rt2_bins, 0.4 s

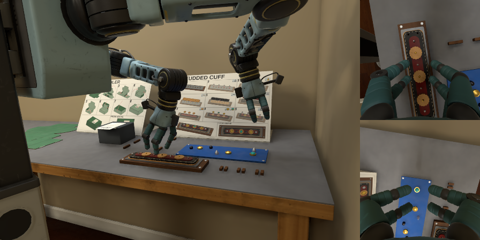R 529 -269 120, 12 -21 -97, -87 -50 0, 26, tips 19 -21 109, 19 21 109, -19 21 109, -19 -21 109. L 310 -21 59, -7 34 -94, 98 20 0, 39, tips 19 28 131, 19 -28 131, -19 -27 131, -19 28 131. Base. Camera -164 -610 293, 69 70 -20, 70 -71 -6

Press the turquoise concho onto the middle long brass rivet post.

0 129 128 126 129 128 130 196 128 128 128 128 128 128 128 128 128 128 128 128 140 174 140 115 127 121 163 128 128 128 128 128 128 128 128 128 128 128 128 128 128 128
